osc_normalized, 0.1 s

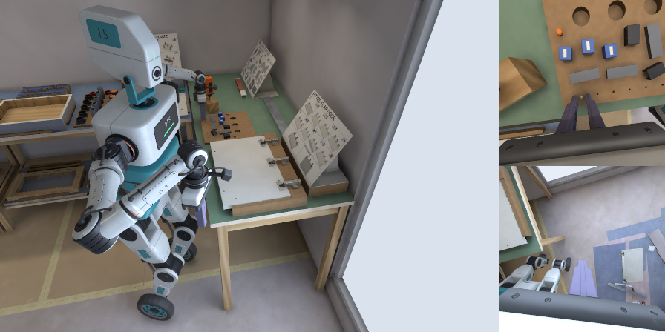R 379 -340 279, 0 0 -100, 0 -100 0, 0. L 44 664 17, 0 0 -100, 40 -92 0, 20. Base. Camera 636 -933 1028, -14 76 -64, 98 19 1

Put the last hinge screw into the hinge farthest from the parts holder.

[0.000, 0.000, 0.000, 0.000, 0.000, 0.000, 1.00, 0.000, 0.000, 0.000, 0.000, 0.000, 0.000, 1.00, 0.000, 0.000, 0.000]
